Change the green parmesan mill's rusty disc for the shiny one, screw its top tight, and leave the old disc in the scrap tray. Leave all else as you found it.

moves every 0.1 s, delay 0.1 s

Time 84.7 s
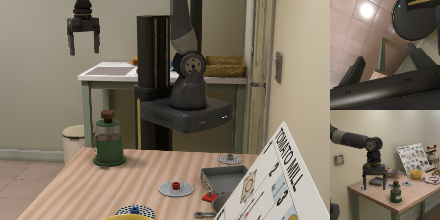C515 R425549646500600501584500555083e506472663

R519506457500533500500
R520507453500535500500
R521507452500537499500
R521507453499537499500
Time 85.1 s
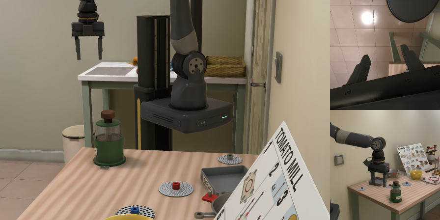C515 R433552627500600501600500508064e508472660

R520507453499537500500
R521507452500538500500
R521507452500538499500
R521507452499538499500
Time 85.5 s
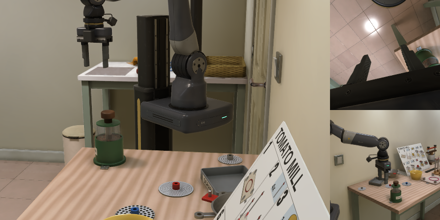C515 R442555605500600501588500453064e507473655

R520507452499537500500
R520507452500537500500
R520507453500537499500
R520507453499537499500
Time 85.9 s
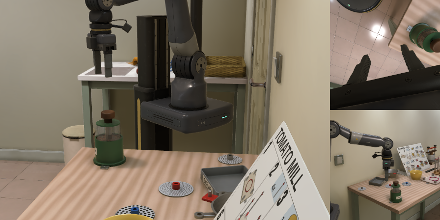C515 R450558584500600501549501413064e504475645

R520507454499536500500
R519507457500534500500
R516505465500528500500
R511504475499521500500
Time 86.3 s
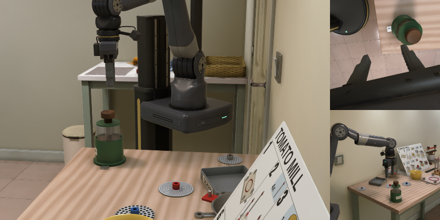C515 R458561564501600501499501400064e502479634

R506502485499513500500
R502500495
hold
hold
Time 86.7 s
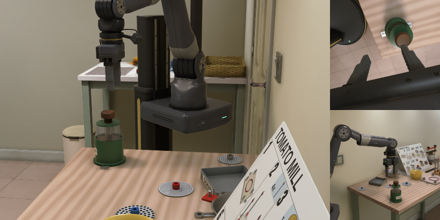C515 R460562558500600500483500401064e502482629

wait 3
R501499501
hold
hold
R500500500500501500496
R500501499500507500500
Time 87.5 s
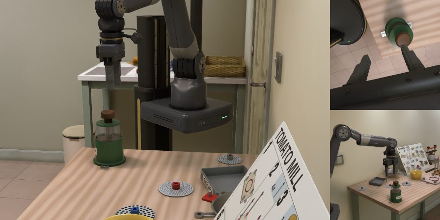C515 R460562559500600499483500401064e502481629

R499503497500514500500
R499505495500523500500
R498507493500532500500
R497508492500537500500
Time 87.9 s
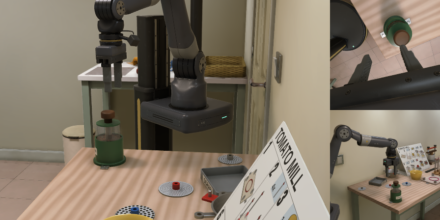C515 R460563557500600499463500407060e501482628

R497509492500539500500
R497509492500540500500
R498508491500541500500
R498509491500541500500
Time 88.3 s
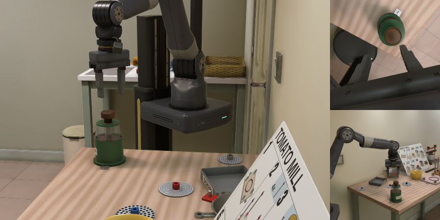C515 R458567553500600499418500443060e499485624

R497509492500540500500
R497508492500538500500
R498507492500536500500
R499506494500528500500
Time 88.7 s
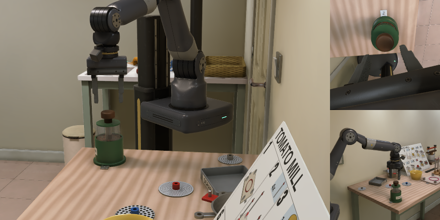C515 R457571549500600500400500500060e497488620

R499503497500518500500
R500501499500509500500
R500500500
hold
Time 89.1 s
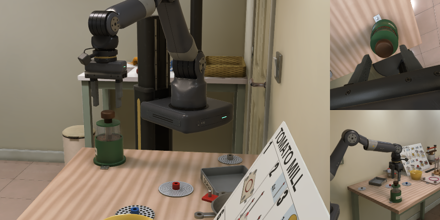C515 R456573548500600500405500530060e497490618

hold
R501504501500500500494
R501510500500500500492
R501514500
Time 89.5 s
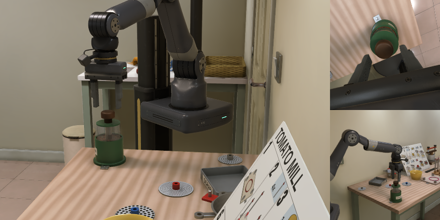C515 R456575547499600500405500530055e496490618

R501516500
R501515500
R500511500
R500505501
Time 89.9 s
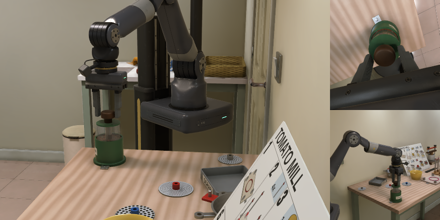C515 R456581547500600500405500530052e496491616

hold
hold
R501499500499500500460
R501499500499500500460
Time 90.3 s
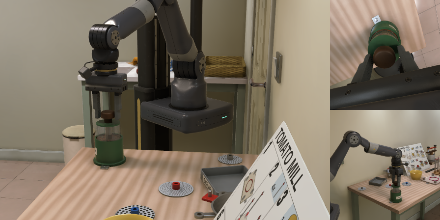C515 R456582547500600500405500530051e495492615

R500499501500500500460
R500499501500500500460
R500499501500496500500
R500499501500476500500
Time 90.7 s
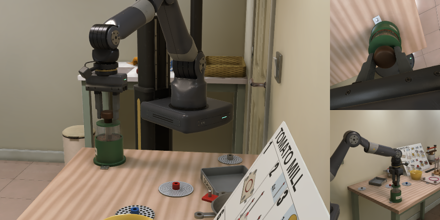C515 R456582547500600499405500530039e495492616

R500499501500455501500
R500499501500446501500
R500499501500445501500
R500499501499445501500
